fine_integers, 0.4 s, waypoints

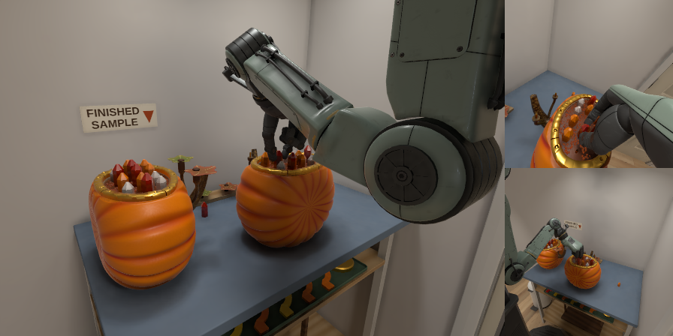R 386 -203 231, 21 -10 -97, -28 -96 4, 6, tips 20 38 148, 21 73 151, 8 54 76, -13 51 67. Base. Camera -13 336 414, 64 -70 -31, -74 -68 2
38598,-20266,23126,30230,-4246,3386,643,1971,3797,14847,2119,7258,15063,843,5442,7594,-1342,5131,6737,0,0,0

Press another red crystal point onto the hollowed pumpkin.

42572,-19802,26201,30231,-4250,3386,979,1988,3695,14842,2045,7659,15045,843,5542,7994,-1341,4931,7337,-18,0,1
